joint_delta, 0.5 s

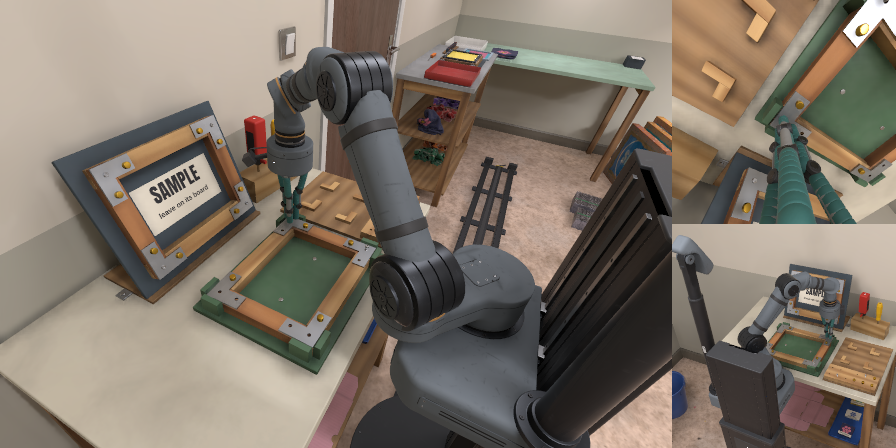R joints -51 84 37 82 -20 72 47, 514 -104 49, 0 0 -100, -98 17 0, 8. Torso joints 699. Base. Camera 124 487 582, 32 -72 -62, -89 -46 7

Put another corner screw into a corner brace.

R498502502502502495501498 B500500500
